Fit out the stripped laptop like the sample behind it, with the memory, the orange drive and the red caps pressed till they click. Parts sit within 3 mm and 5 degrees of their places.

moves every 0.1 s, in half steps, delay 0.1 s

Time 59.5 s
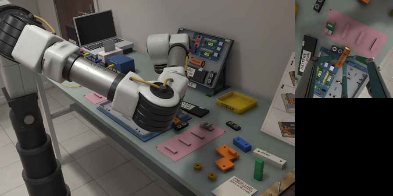C528 R507659508509600504417510446020t500479699i510509698m489509698e496594414

R373502606486490517500e513536640
R376508603486490517500e513516637
R385512597488492516500e507510629
R407520577490494513500
R432526554495496509500i497491498m503493498
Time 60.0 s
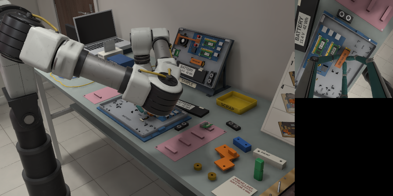C528 R483661528497600496420495440020t500479699i510509698m489509698e500600441

R460522531
R479514513500498503500
hold
Ri494494498m505494498
hold
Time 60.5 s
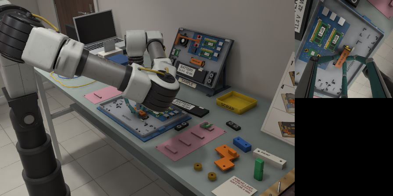C528 R477664533494600494421491439020t500479700i510509698m489509698e499602451

hold
R497500503503502494500
R497504506505502491500i496492498
R497510506504502490500
R496512504505502491500
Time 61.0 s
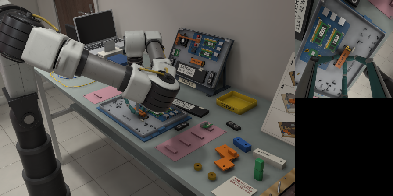C528 R477665533497600496421495439019t500479699i509510698m490509698e498602450

R497510503
Rt500508498i497494498m504495498
Rt500503499i499498499m501498499
Rt500499500i501500500m499500500
Rt500499500i501501500m499501500
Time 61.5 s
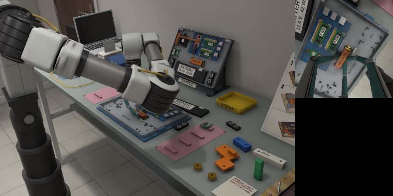C528 R477666534499600497420498440020t500478700i510510698m489510698e498603450

Rt500498500i502501500m498501500
Rt500498500i502501500m497501500
Rt500496500i504501500m496501500
Rt500498500i503501500m497501500
Rt500501500i505502501m496501501
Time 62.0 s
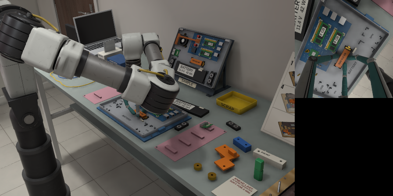C528 R477666534499600497420498440028t500474700i513512698m486512698e498603450

Ri505501501m495501501
Ri505500501
Ri504499501m497500501
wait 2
R497486500t500501500m500499500
R497476500t500503500i497498500m503498500
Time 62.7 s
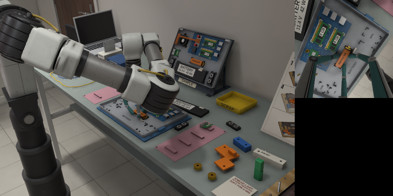C528 R477666534499600497420498440035t500476700i520512700m480513700e498603450

R499474501t500504499i495497499m505497499
R500480503t500506498i491495497m508495497
R501488501501500499500t500504500i497498500m503498500
R501494501t500502500i497498500m502498500
R501496501t500499501i501501501m498501501
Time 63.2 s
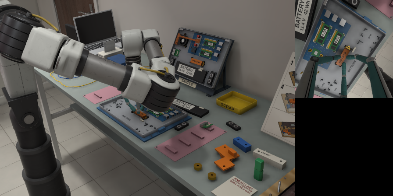C528 R478663534500600498420498440020t500482699i514508699m486508699e499602450

R501498501503500500500t500504501i497498501m503498501
R501498501t500503501i497498501
R501500501t500505500i496498500
R500508500501500499500t500504499i496498499m504498499
R499518501t500508498i491495497m509495497
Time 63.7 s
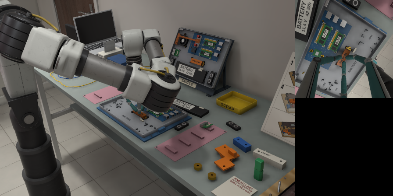C528 R478663534500600499420499440013t500486700i510506700m488506700e499602449

R497526500t500501499i498499499m502499499
R497528500t500499501i503501501m498501501
R497526500
Rt500496502i503502502m497502502
Rt500501500i498498499m503498499
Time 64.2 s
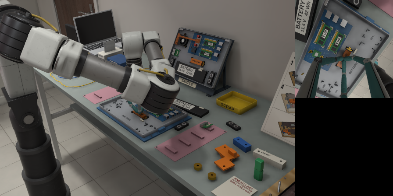C528 R479665534501600500420501440001t500492698i505504698m494504697e499602448

Rt500502500i495496499m505496499
hold
Rt500502500
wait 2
R497500500
R501478496504504498500
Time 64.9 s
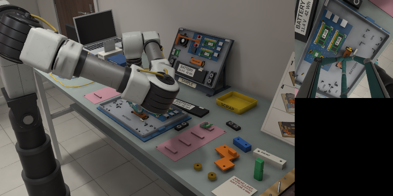C528 R479665534501600500420501440001t500493697i505504697m495503697e499602449

R517462486524516490500t500500501i498498500m502499500
R538450472548530479500t500496501i504502501m497502501
R551452458569542475500t500494501i507505501m493505501
R560462452579548476500t500496501i506504501m495504501
R568468449585552484500t500495501i506504501m494504501
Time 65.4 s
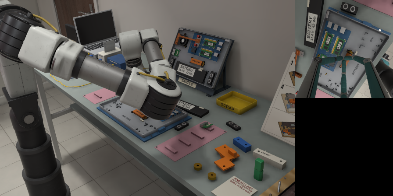C528 R484660532510598518414517452007t500489699i508504699m492504699e498601434

R575474450586552494500
R584478447584552511500t500495500i505503500m495503500
R592482447578550528500t500498500i502501500m498501500
R599486448562548548500t500495500i504502500m496502500
R609490452545546563500t500498500i502501500m498501500
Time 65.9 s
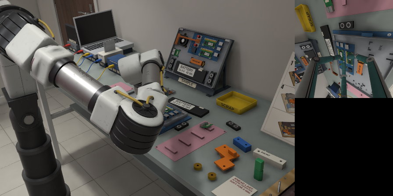C528 R500654525526576560405532501023t500482700i516509699m485509699e484594393

R619492456518550570500t500494500i505503500m495503500e497454472
R621494461493554571500t500498500i502501500m498501500
R610498469466556562500t500495500i504503500m495502500
R590502478445556552500t500498500i502501500m498501500
R577506486429556537500t500496500i504502500m496502500
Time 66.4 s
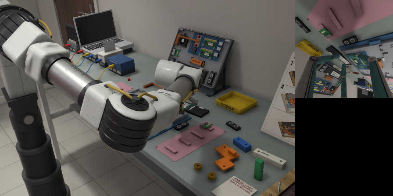C528 R523654515514580559409486540036t500475700i521512700m479512699e486587391

R570506487418556524500t500498500i502501500m498501500
R566508489413556513500t500497500i503502500m497502500
R562510490411554503500
R551514493424546499500t500498500i502501500m498501500
R538520495440534496500m499501500
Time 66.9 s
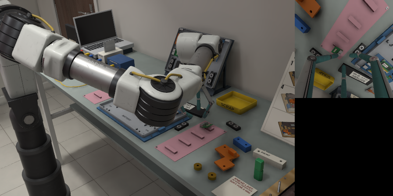C528 R536658509511599512430499571044t500471700i525514700m475514699e499589417

R521518495460522495500
hold
hold
hold
hold
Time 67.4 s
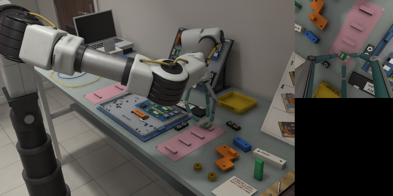C528 R541661507512598482442521579046t500470700i526515700m474515699e504589435

hold
R499514501503500500500
R499528501
R499538499
R497536500
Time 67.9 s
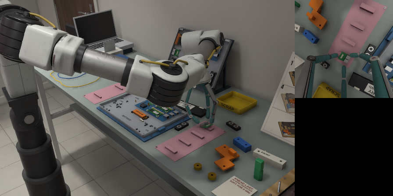C528 R542664507512598483442521579046t500470700i526515700m474515699e503589435

R497524500
hold
hold
hold
Rt500503500i497498500m502499500
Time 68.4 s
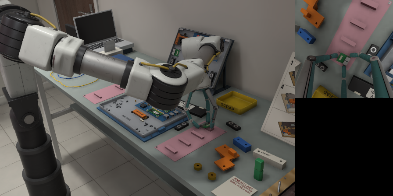C528 R542668507512598483442520579046t500470700i526515700m474515699e503591435

Rt500509500i492496500m507496500
Rt500513500i489494500m510494500
Rt500502500i498499500m502499500
Rt500504498i494496498m506497498
Rt500506497i491495496m509495497
Rt500508498i490494497m510494497
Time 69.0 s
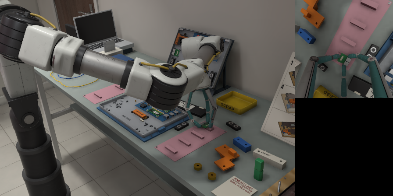C528 R542668507512598483442520579033t500477700i520511700m479512700e503591434

Ri490495497
hold
hold
R497478500
R492456506
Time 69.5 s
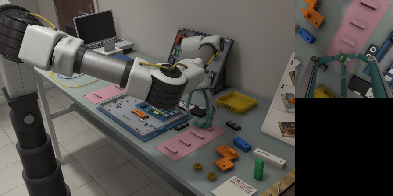C528 R542668507512598484442520579028t500483698i519509699m480510699e503591435

R464442526503500503500m509497498
R429444548506498503500i491497498
R397458570507498504500
R377472582509498505500
R367480589510498507500
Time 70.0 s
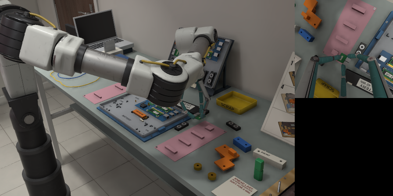C528 R534660513511598486441518579028t500483698i519509699m480510699e503590436

R365486589510500507500
R363488591510500507500
R363492591510498507500i491496497
R362494592510498507500e486526572
R363496591510498507500
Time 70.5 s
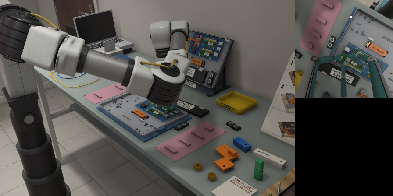C528 R508657531507599492440510579028t500483698i519509699m480510699e502595448

R362500592510498507500
R363504591510498507500
R363506591511498508500
R363508591511498508500i491497498
R366510588511498508500
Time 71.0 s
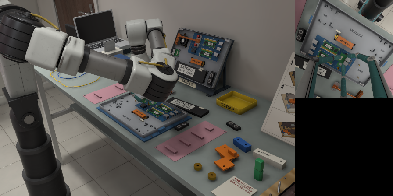C528 R482658549503600499439502579027t500482698i519509699m480510699e498601464

R373512583510498507500
R398520566509500505500
R427528547
R458524526
hold
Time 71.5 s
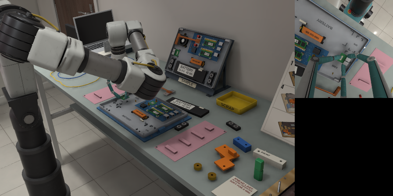C528 R460661565499600505438495578028t500482698i519509699m480510699e490607478

hold
hold
hold
R496506502497498497500
R494512503494498497500m510498498
